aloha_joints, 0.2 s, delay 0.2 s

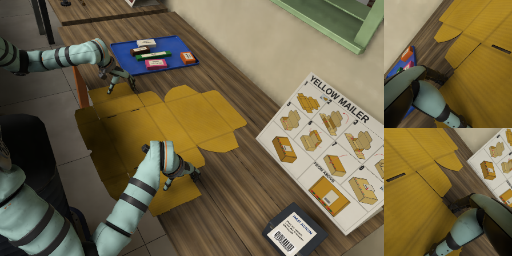R joints 26 34 -16 110 55 -102 62, 500 -237 17, -9 0 -100, 100 3 -9, 81, tips 13 -11 103, 18 89 104, 4 89 105. L joints 24 37 -16 112 56 -102 65, 490 252 16, -9 -1 -100, -100 -3 9, 81, tips 13 10 103, 18 -89 104, 3 -90 105. Torso joints 219. Base. Camera 198 -664 776, 42 57 -70, 87 -49 12
[0.411, 0.639, -0.277, 1.961, 0.970, -1.775, 1.138, 1.00, 0.013, 0.010, 0.103, 0.018, -0.089, 0.104, 0.003, -0.090, 0.105, 0.450, 0.587, -0.281, 1.920, 0.964, -1.785, 1.075, 1.00, 0.013, -0.011, 0.103, 0.018, 0.089, 0.104, 0.004, 0.089, 0.105, 0.219, 0.000, 0.000, 0.000]

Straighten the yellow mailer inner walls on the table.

[0.407, 0.641, -0.276, 1.968, 0.983, -1.789, 1.145, 1.00, 0.013, 0.010, 0.103, 0.018, -0.089, 0.104, 0.004, -0.085, 0.107, 0.447, 0.588, -0.280, 1.928, 0.975, -1.802, 1.084, 1.00, 0.013, -0.010, 0.103, 0.018, 0.089, 0.104, 0.003, 0.084, 0.105, 0.218, -0.019, 0.000, 0.000]
